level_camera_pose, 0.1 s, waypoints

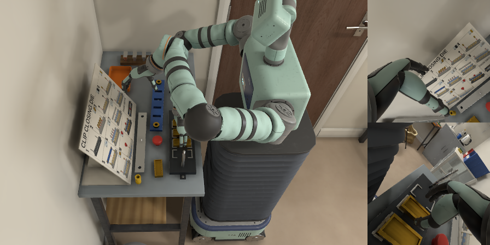R 53 1130 795, 0 100 2, 4 2 -100, 49, tips 13 9 105, 20 71 105, 5 71 105. L -103 804 766, 0 100 0, 100 0 4, 81, tips 13 10 103, 18 -89 104, 3 -90 105. Base. Camera 1195, 4 79 61, 100 -5 0
R513782449500600502504502400049t500500500i500500500m500500500 L474701441500600500600500504081t500500500i500500500m500500500 B500500500

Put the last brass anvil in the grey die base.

R510782449501600501504501400050 L474701442500600500600500504081 B489500500
